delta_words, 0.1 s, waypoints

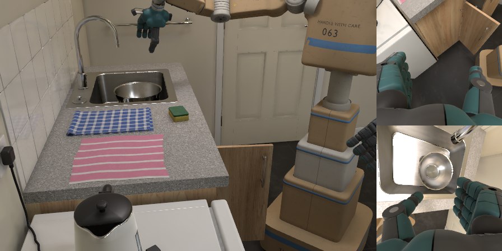R -191 400 1805, -27 90 34, -25 -41 88, 84, tips 0 -57 181, 43 53 184, 14 53 184, -14 53 184, -43 53 184. L 534 540 989, -65 73 19, 46 19 86, 156, tips 0 97 180, 43 -93 183, 14 -93 183, -14 -93 183, -43 -93 183. Camera 1550, 0 43 90, 100 1 0

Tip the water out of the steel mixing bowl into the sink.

R down 7 tipaway 0 open 1t500499499i500501500m500501500r500501500l500501500 L right 1 down 7 tipaway 0
